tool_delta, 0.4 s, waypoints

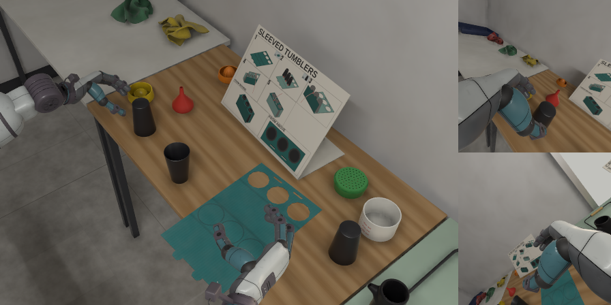R 33 789 544, -32 18 93, 94 -5 33, 84, tips 22 6 153, 30 110 155, 6 110 154. L -332 992 1145, 75 66 3, 4 0 -100, 84, tips 22 -6 153, 30 -111 155, 6 -110 154. Base. Camera 1125, 0 73 68, 100 0 0

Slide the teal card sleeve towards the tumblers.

R433510576484475507496t500502500i500498500m500497500 L497500506501500500495t500498500i500502500m500503500 B500500500
